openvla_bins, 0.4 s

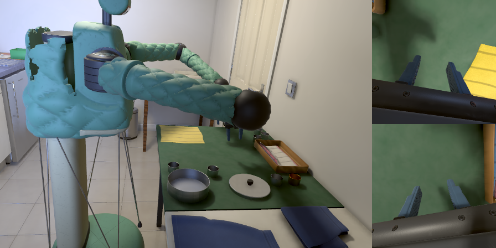R 245 68 1351, 5 86 50, 99 -12 9, 50. L 217 -13 1551, 9 96 25, -99 12 -10, 50. Base. Camera 646, 9 -93 -36

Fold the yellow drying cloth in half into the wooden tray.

75 116 157 126 123 138 117 75 116 157 126 124 139 117 128 128 128
